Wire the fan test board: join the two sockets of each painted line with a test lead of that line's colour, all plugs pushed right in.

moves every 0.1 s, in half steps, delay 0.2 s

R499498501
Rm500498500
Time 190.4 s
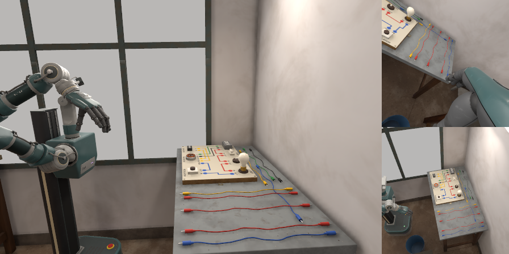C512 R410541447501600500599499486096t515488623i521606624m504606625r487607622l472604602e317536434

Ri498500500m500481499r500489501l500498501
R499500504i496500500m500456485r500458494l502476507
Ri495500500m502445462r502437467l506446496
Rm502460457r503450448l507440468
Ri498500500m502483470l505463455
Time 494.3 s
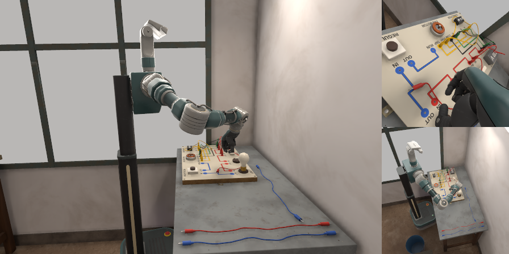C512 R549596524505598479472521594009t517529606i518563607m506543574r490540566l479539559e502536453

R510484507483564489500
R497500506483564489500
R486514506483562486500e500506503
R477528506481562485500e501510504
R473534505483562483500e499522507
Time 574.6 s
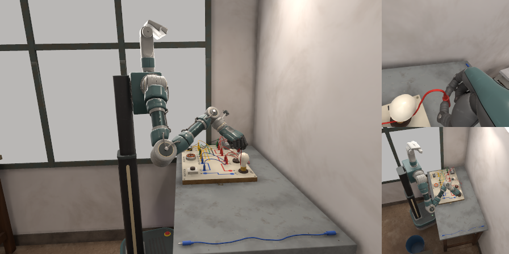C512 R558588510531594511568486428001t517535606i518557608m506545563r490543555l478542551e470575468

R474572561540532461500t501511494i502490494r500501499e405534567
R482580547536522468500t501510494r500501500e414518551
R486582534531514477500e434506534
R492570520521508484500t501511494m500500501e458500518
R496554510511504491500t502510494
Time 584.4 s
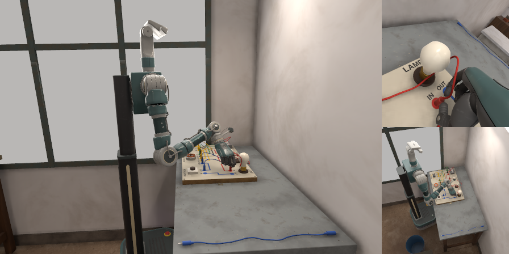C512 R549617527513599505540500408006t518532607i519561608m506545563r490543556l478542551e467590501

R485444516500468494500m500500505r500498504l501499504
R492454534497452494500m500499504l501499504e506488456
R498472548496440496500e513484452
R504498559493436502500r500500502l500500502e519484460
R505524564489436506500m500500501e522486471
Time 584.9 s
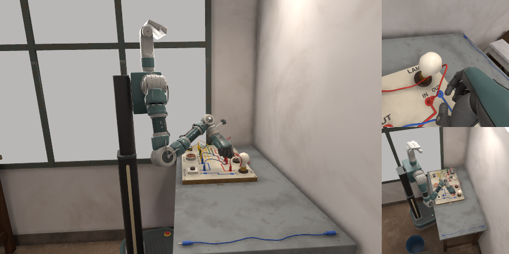C512 R546605530515599508560497420007t518532607i518563608m506544573r490539564l479539558e466588494

R504546557486442512500r500501501e525488480
R504554545485452513500r500501501
R502550530489466511500
R500536517492480509500
R499518507496490504500
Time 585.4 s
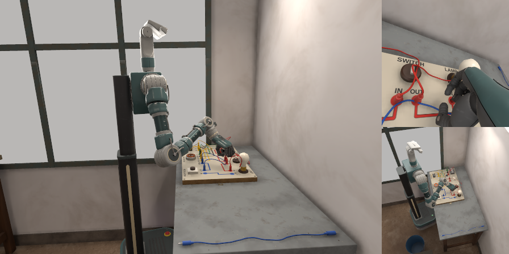C512 R547612544504600503592497462006t518532607i518563608m506543574r490540566l478539560e473585488

R497506503
R497500500500500500500
hold
R499500501
R499510501
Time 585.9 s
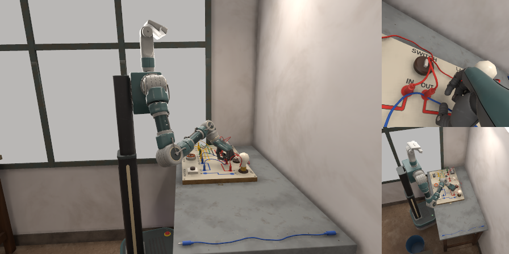C512 R547617545500600499596500471006t518532607i518563608m506543574r490540566l478539560e474585488

R499520501
R499528501
R499532501501500499500
R496526501
R496516501
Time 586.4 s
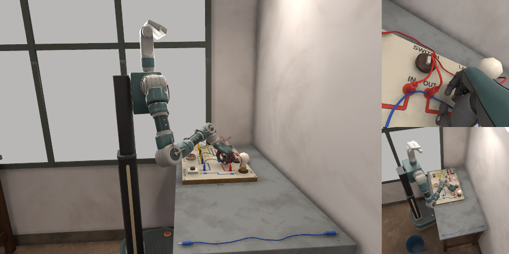C512 R547621545500600499596500471006t518532607i518563608m506543574r490540566l478539560e473585488

R499506501
hold
R499500501
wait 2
Ri499500500
R499502501
R499504501
R499504501501502501500
hold
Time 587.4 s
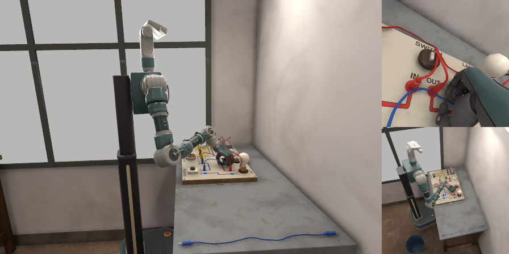C512 R547625545500600500596500471006t518532607i518562608m506543574r490540566l478539560e471585488

hold
R497502500499498499500t500503500i500498501
Rt500505500i501496501
R496502501i501495500
Ri501495500
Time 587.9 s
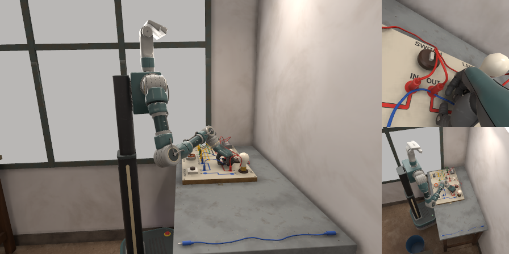C512 R547625545500600500596500470005t518532607i518562608m506543574r490540566l478539560e471585488

Ri500495500
Rt500501500i500496500
Rt500502500i500496500
Rt500503500i501496500
Rt500504500i501496500
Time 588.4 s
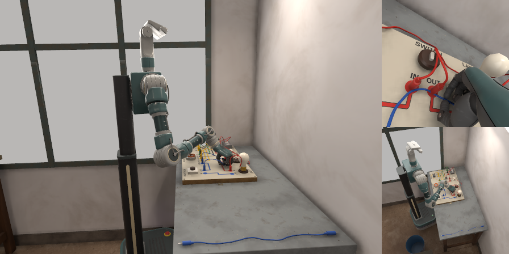C512 R547625545501600500596499471000t518537606i519555607m506543574r490540566l478539560e471585488

Rt500504500i501496500
R497502503499500501500t500505500i500495499
R494504503499504501500t500504497i500496497r500500499l501500499
R492504503499512501500t501513492i502488492m500500497r500500497l501500498
R487502504500522500500t503520486i504482486l501500497e496510521
R482500507500530500500t503522484i504480485m500500497r500500497
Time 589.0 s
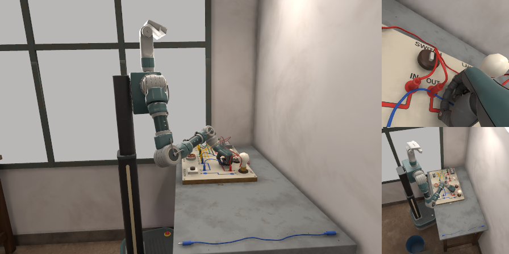C512 R547625545500600500595500470000t518539608i519552609m507543574r490540566l479539560e471585488

R479500510500538500500t503520486i504482486m500500497r500500497l501500497
R476498510500542500500m500500497r500500497
R473498510500544500500m500500497r500500497l500500498
R473500507499542501500m500500497r500500497l500500498
R470500505499536501500m500500497l500500498
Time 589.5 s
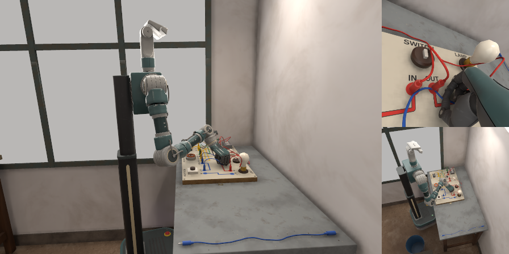C512 R543625547500600500583500444000t517541606i519551607m507544569r490540561l480539555e469589498

R472500503500528500500t504520485m500500497r500501498l500501498
R476500502500518500500m500500497
R480500500500510500500m500501498r499501498l500501499
R483500500m500501498r499501499l500501499
R487500502500502500500
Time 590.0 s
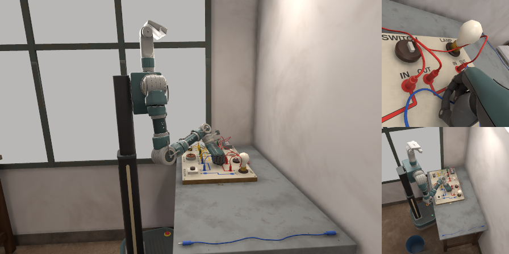C512 R536625548500600500564500423000t517541606i519551607m507544565r491541558l479540552e464592509

R493500502r500501499l500501499
Rr500501499
Rr500502499
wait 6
R497494500t504518487i504484487m500500501r500500501e507498493
R497486500t502507495i501495494m500499505r500499502l501498502
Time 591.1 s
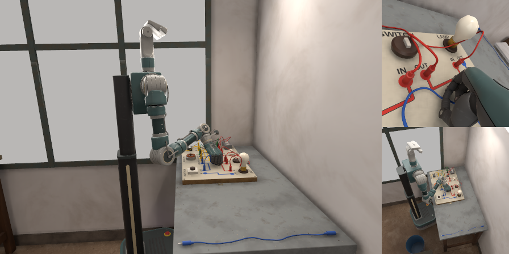C512 R534625548500600500562500421000t517541606i519551607m507545563r490543556l478542551e463592509

R500468500501498496500t501494500i499509499m500499505r500499505l501498505
R501452501505498489500t500489500i498513500m500499506r500498505l501498508
R508436500512494479500t500487501i498513501l500499506
R516428498519490469500t500492500i499507501r500500502
R527442498529486461500t500498500m499500505r500500502e478488442
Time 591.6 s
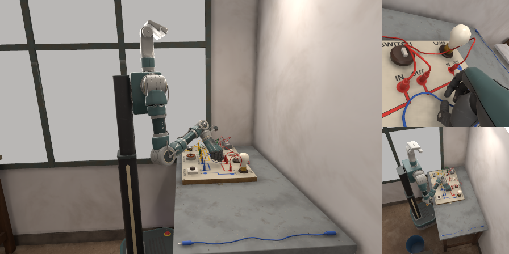C512 R535618548505600503563499422003t517534606i518561607m507543569r490541561l479539557e464592507

R535468498536484460500i500499500r500500502l500500501e469484428
R537500499535484467500r500500502e468480430
R531526502529486476500r500500502e471482441
R520542503520492486500e477486461
R509544503511496491500r500499501
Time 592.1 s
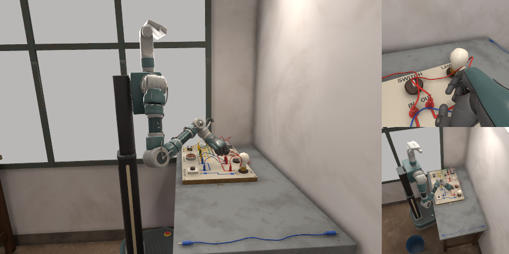C512 R544609549532589531572498431010t517529606i518565607m506543574r490541564l478539560e458589493

R501532501r500499501
R499520501
R499510501
hold
hold
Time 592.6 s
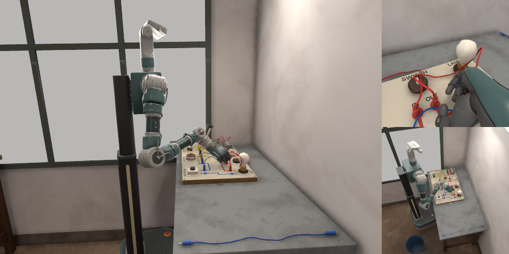C512 R547617549536585539574499433009t517529606i518565608m506543574r490540566l478539560e454587488

hold
R500498503494500506500
R504500507489500511500
R507500513480500517500
R510502515475500523500
R512502517472498526500e564510546
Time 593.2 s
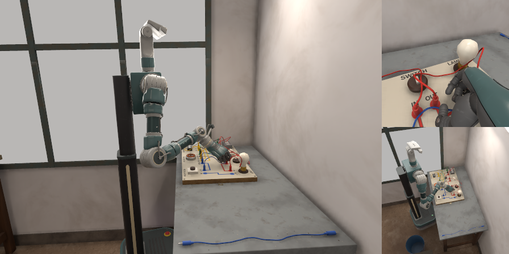C512 R547617550532588536574500433009t517529606i518565608m506543574r490540566l478539560e456587490

R510502515472498526500e566504544
R509500511478500520500
R504500510485500516500
R500500506492500509500
hold
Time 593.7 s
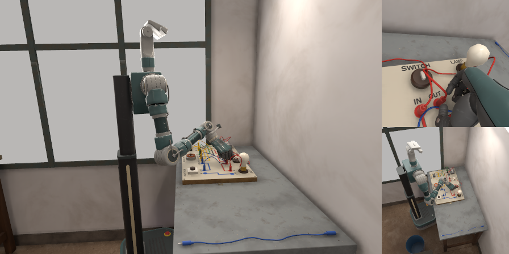C512 R549618552513598514574500433009t517529606i518565608m506543574r490540566l478539560e470590502

hold
R499498501
hold
hold
R499498501
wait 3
Rt500505500i500495500
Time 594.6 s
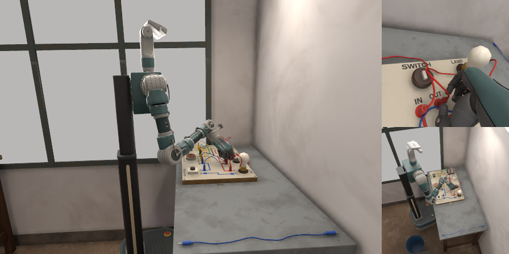C512 R550618553509599511574501433009t517529606i518565608m506543574r490540566l478539560e473590504

R500498503499500499500
Ri500495500
Ri501495500
Rt500501500i501495500
Rt500501500i501495500
Rt500499500i500499500
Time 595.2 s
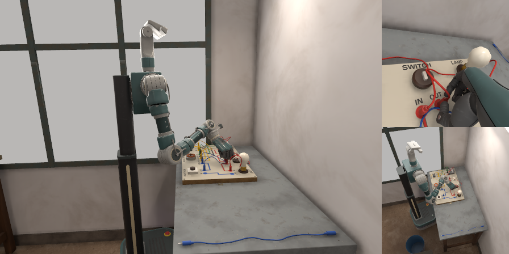C512 R550618553510599510574500433001t517534606i518559608m506543574r490540566l478539560e473590504

Rt501508496i501492495m500501498r500500499l501500499
Rt502517489i503484488m500500497r500500497l501500497
Rt503523484i505478483m500500497
Rm500500497r500500497l501500497
Rt504524484i505476482m500500497r500500497l501500497
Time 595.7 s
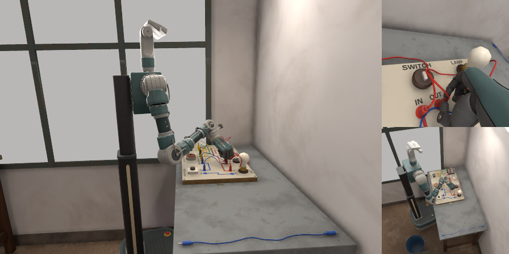C512 R550618553510599510574500433001t517535606i519557608m506543572r490540564l479539558e473590504

Rm500500497r500500497
Rt504524483m500500497r500500497l500500498
Rm500500497r500500497l500500498
R496506501500498500500
R494510500m501500497r499501498l500501498
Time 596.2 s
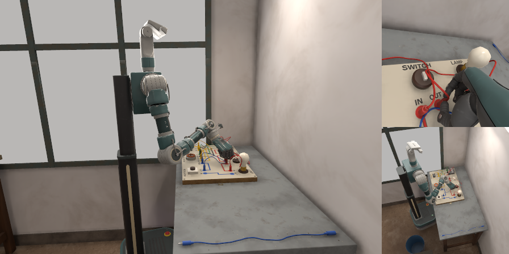C512 R550618553510599510574500433000t517535607i519557609m506544567r491540560l479539554e473590504

R494514500
R494516500
R494518500m500501498r500501499l500501499
R494520500
hold
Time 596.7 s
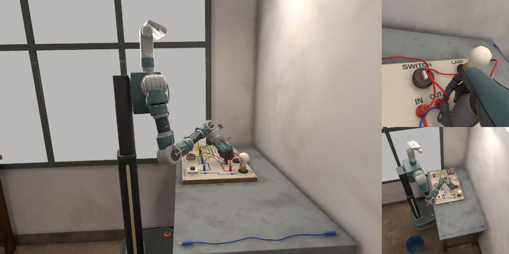C512 R550619553510599511575500434000t517535607i519557609m507544564r490541557l479540552e472590504

Rm500501500r500502499l500501500
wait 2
R496508501t502513493i502487492
R497500503t500500501i500499500r500499500
R499498501t499499500i499501500
R497496500t500498500i499502500m500499500
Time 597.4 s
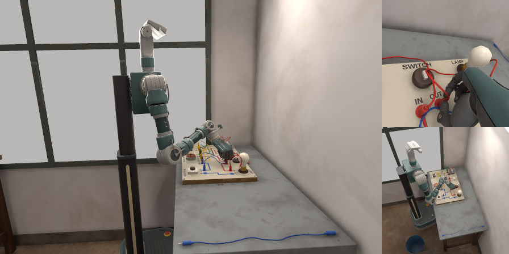C512 R550619553510599511575500434001t518535606i520557609m507545563r490543556l478542551e472590504

R493490496t500497500i499503500
R489484492t500495500i499507500m500499503r500499502l500499502
R487472485501498499500t500496500i499506499m500499506r500497503l501498503
R488460475503498500500m500498507r500499506l501497504
R497444458507496498500m499500506l501499505e501490456
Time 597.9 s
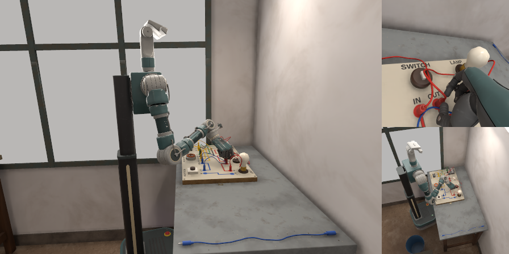C512 R549617552509599511575500434006t517531607i518560609m507544563r490542557l478541552e472590503

R503432442513492496500m499500505r500500503e500484439
R510430421515490496500m500501504r500500502l500500503e492476422
R513434404517490497500r500500502e485470415
R508442388513492501500r500500502l500500502e477462408
R498452381507494504500r500500502e469458411
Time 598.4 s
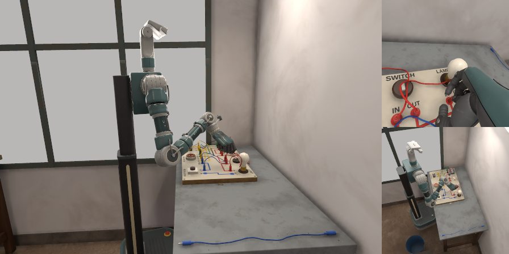C512 R549602539511597520578504438010t517529606i518565608m506543573r490540563l479539558e471586490

R488464377502498507500e461454417
R481474376499500510500
R475482373493502513500
R470488373487504513500
R466494375483508514500
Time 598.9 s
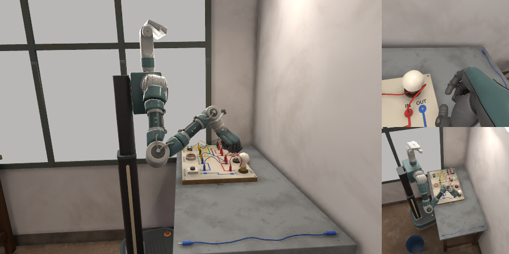C512 R549591508505596526580511441010t517529606i518565608m507544574r490540566l479539560e462576468

R463498378480510514500
R459504379479512516500
R456508379478514514500
R452514381475516517500e456468477
R449518383473518519500e463468478
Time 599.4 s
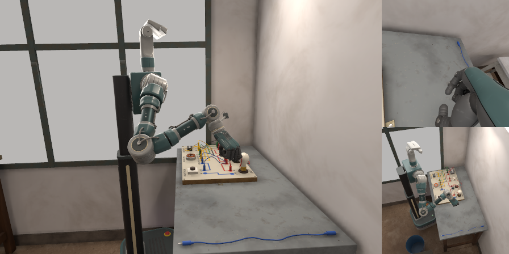C512 R539589474494599513574513435010t517529606i518565608m507544574r490540566l479539560e450566458

R449524386475520520500e469470484
R447528388475522523500
R442534391475524526500
R439540393476528527500
R438548398479532530500
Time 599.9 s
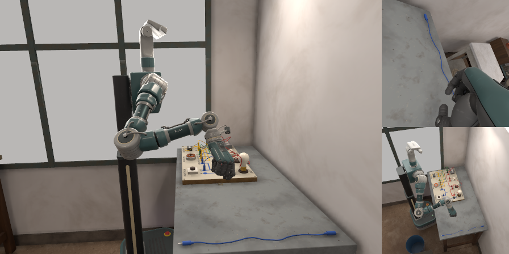C512 R526594442477597494561509421010t517529606i518565608m507544574r490540566l479539560e440558453

R436556405481534531500e517486486
R434564410482536533500e525490485
R431568419482538533500
R437566433484536531500
R445560447488532527500
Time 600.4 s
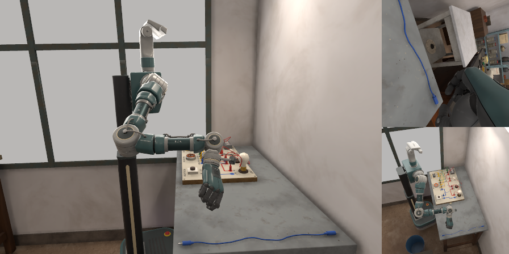C512 R508607415449585488533507406010t517529606i518565608m507544574r490540566l479539560e441555450

R461546465490522519500
R473532479492514511500
R486516492496506507500
hold
hold
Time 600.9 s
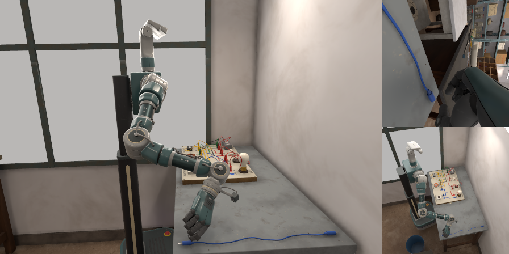C512 R494620402430572495508501400010t517529606i518565608m507544574r490540566l479539560e449558451

hold
hold
R500508503500500497500
R500518503
R503526503500498497500
R503528503
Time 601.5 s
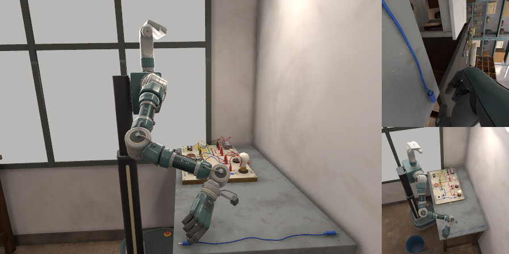C512 R494622401430571495507501400010t517529606i518565608m507544574r490540566l479539560e450558451

R501526501499500499500
R500522503499500499500
R500516503
R499512501
Rt501501500
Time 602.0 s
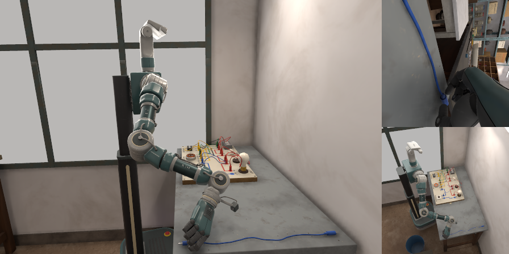C512 R494628401431572495508500400010t517529606i518565608m507544574r490540566l479539560e452561453

hold
hold
Rt501505500i500496501
R500504503501500501500
Ri500496501
Ri501495500
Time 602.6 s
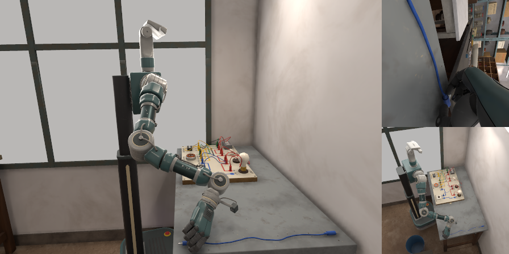C512 R494629401431572494508499400009t517530606i518564607m507544574r490540566l479539560e452561453

hold
Rt500502500i501495500
Rt500502500i501495500
Rt500502500i501494500
Rt500502500
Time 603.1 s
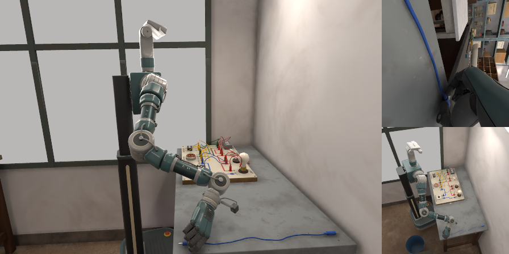C512 R494629401431572494508499400003t517535606i518561608m507544574r490540566l479539560e453561453

Rt500498500i500498499
Rt500503498i501494497m500500499r500500499l500500499
R496502507t502510494i503487493m500500497r500500498l501500497
R497492509t502518489i504481488r500500497
R500472508504496499500t503519488i504481487m500500497r500500497l501501497
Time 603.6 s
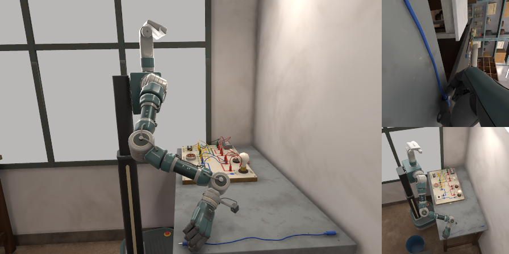C512 R494629401431572494508499400002t517535606i518561608m507544574r490540565l479539560e453561453

R503450511507492496500t502518489i502482489m500500497r500500497l501500497e479474482
R506428517513486493500t502514492i502486492m500500497r500500497l500500498
R512412528520480488500t501509495i501490495m500500497r500500497l500500498
R518398542528472485500i500490494m500500497r500500497l500500498
R525390555532466481500t501512493i500488492m500500497l500501498
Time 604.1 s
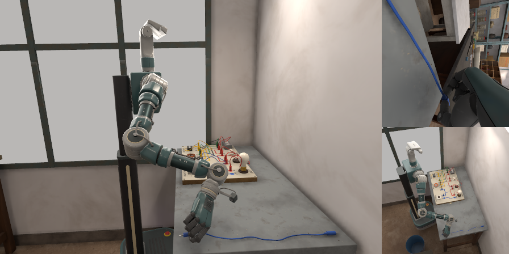C512 R495620403433574494514505401000t518536606i520559608m507544569r491540561l479539555e447557450

R529394567534462480500t502514491i503486491m500500497r499501498l500501498
R534402577535462478500t502516490i503484490m500500497
R535416587535462478500t503518488i504483488m500501498l500501499e485500504
R538428598535462478500t503520487i504481487r500501499l500501499e494508506
R540444608535464478500e503518511
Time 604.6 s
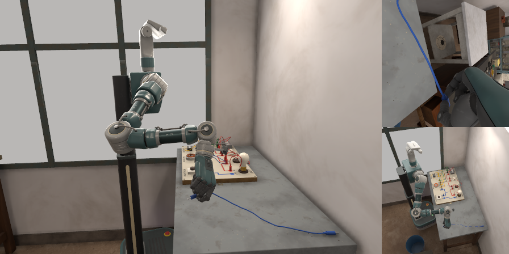C512 R503594418448586499545526414000t518536606i519558608m507544564r490540557l479541552e434551450

R540456614536466477500r500502499e510528515
R539468618535466475500e507522513
R539476621535466475500e501510504
R537486625535468475500e504514510
R537494625535470475500e507530521
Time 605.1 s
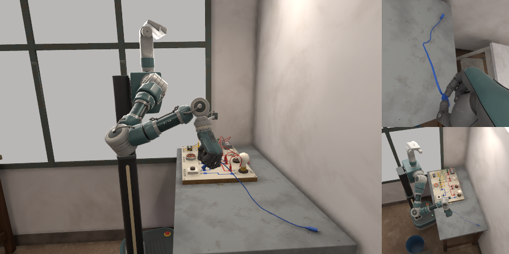C512 R514580446466593511576534444001t519536606i518558608m507545563r490542556l478542551e434555452

R537502625536472474500e509544531
R537510625536474474500
R536520624535476473500
R534528623535478473500
R530540621536478474500
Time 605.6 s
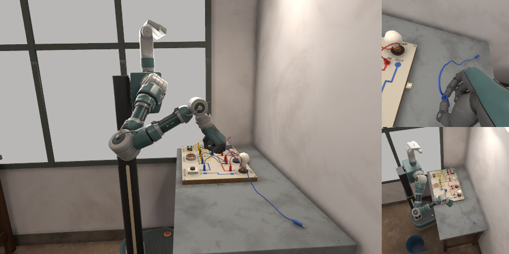C512 R523579479481593532594527478001t519536606i518558608m507545563r490542556l478542551e435562458

R526552617536480474500
R510562605536484477500
R490568591534488480500
R467572571532492487500
R450574555531496491500e424494555
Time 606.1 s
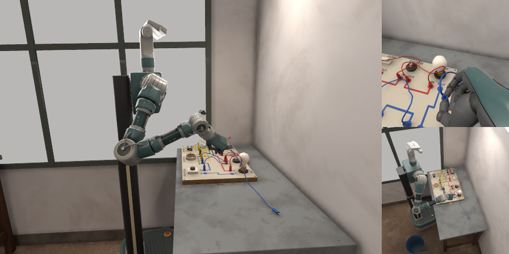C512 R530589509492582557600508502001t519536606i518558608m507545563r490543556l478542551e432575474

R444572535524498495500t501518488i504482488e430476527
R448568522518500498500t501515491i503485491m500501499r500501499l500501499e446470504
R466560512513500501500t500511494i502489494m500501498e472476489
R483550506507500501500t500510495m500500499e490490493
R494534503503500500500
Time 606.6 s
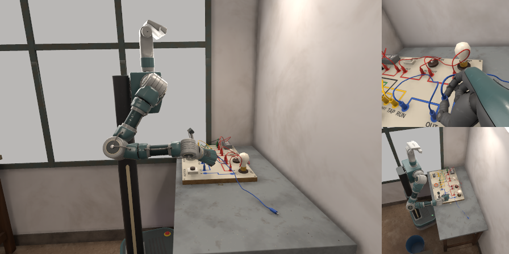C512 R518607522495567574600499507001t519536606i519558608m507545563r490543556l478542551e415573485

R500520503
hold
hold
hold
hold
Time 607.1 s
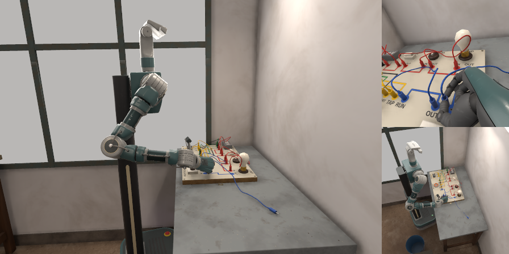C512 R516615523495564576600499506001t518536606i518558608m507545562r490543555l478543550e414573485

R500500497494502500500
R500500492489502500500t500509495i502490495m500500501l500499501
R500502494
R503504500i502491495
R504506504
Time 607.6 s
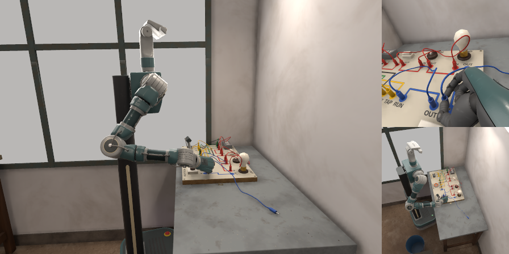C512 R516615522496567574600500506001t518535606i518558608m507545562r490543555l478542550e413572485

R503506506
R503508506
hold
R501506501
R501506501
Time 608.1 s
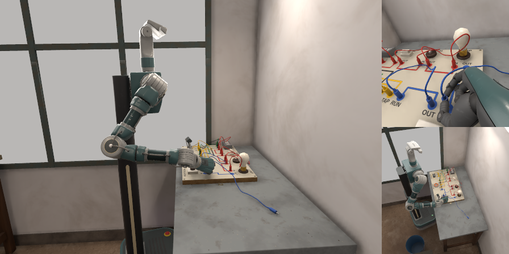C512 R517617522496568573600500506001t518536606i519558608m507545563r490543555l478542551e414573485

hold
hold
Rt501510495i502489494
Rt501512494i502488493
R500502503497500500500t501515492i502485491r500500501l501500500
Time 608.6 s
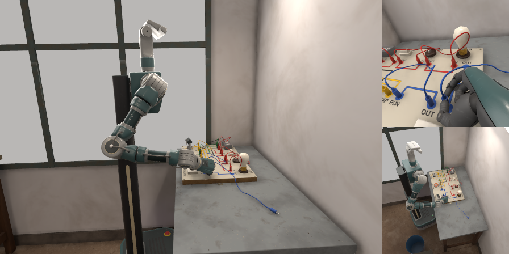C512 R517618522496568573600500506001t518536606i519558608m507545563r490543555l478542551e414573485

R499502504486502500500t501517490i502484489
R499502504475502500500t502518489i503482488
R497502503469500498500t501517490i502484489
R496502501467500499500t502518490i503483489e493492493
R497502500467500499500t502519489i504482488e496492487
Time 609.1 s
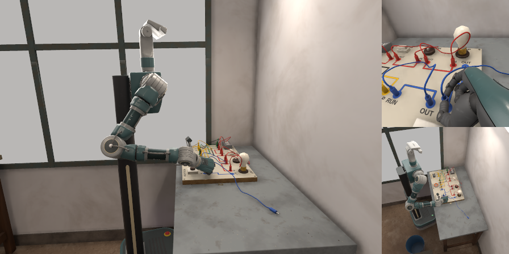C512 R517618522497575567600500505001t519536606i519558608m507545563r490543556l478542551e413572485

R499502501466500498500i503482488e500498497
R499502501466500498500e500502503
R499502501469502500500e503502500
R499502499480502500500
R499502499492500500500
